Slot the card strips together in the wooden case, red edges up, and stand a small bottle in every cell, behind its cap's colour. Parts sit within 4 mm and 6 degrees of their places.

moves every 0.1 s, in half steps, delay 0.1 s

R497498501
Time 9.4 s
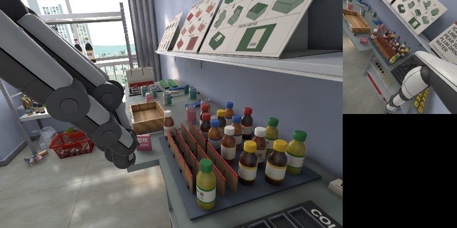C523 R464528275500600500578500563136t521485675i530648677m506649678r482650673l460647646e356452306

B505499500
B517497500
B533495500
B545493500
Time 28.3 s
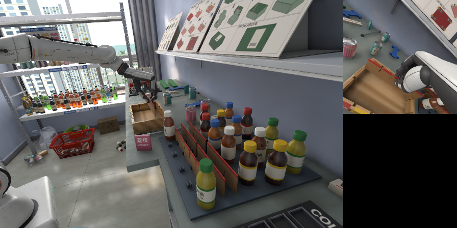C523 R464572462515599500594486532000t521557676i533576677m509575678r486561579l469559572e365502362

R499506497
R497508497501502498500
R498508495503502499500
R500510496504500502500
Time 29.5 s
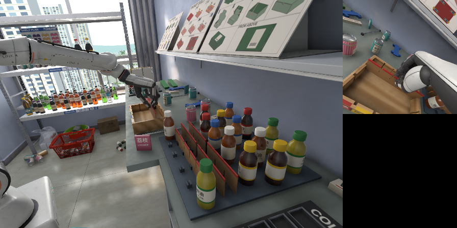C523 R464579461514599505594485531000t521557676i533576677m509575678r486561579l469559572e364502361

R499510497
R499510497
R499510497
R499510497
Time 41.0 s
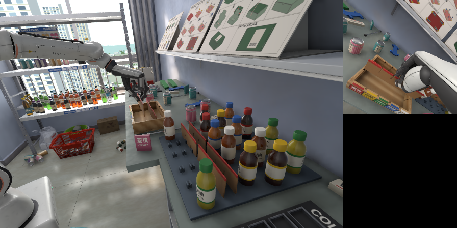C523 R452568458515599499594486530000t520557676i533575678m508575678r486561580l468560572e358500355

R501506498
R501506498
R499510497
R499510497
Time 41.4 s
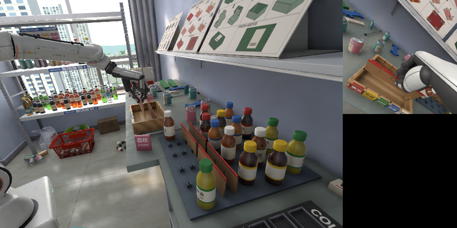C523 R452570458515599499594485530000t520557676i533575678m508575678r486561580l468560572e358500355

R498510499
R499510502
R499510502t501522491
R501508498
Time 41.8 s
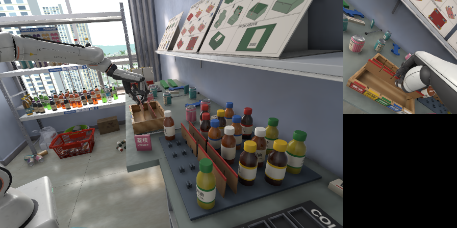C523 R452572458515599499594486530000t520556676i533575678m508575678r486561580l468560572e358500356

R499508497
R499508497
R499508497
R500508496502502501500
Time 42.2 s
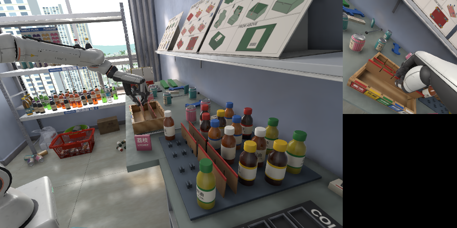C523 R452575458515599499594485530000t520556676i533575678m508575678r486561580l468560572e358500356

R500508494504500502500
R500508494506500500500
R500508494
R500510494504500502500
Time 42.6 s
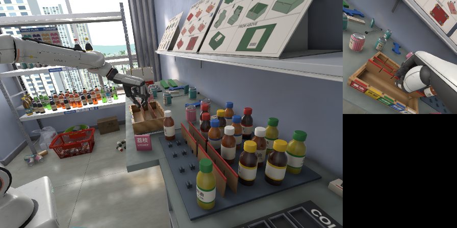C523 R452577458515599502595485529000t520556676i533575678m508575678r486561580l468560572e358500355

R502510494504500502500
R502508496
R499508497
R499510497
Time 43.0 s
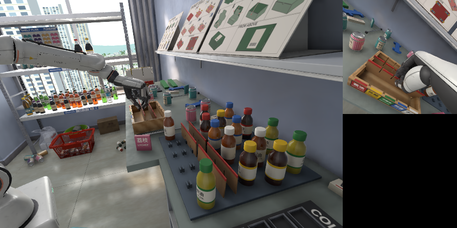C523 R452579457514599504595485529000t520556676i533575678m508575678r486561580l468560572e358500355

R499512497
R499510497
R499510497
R500510496
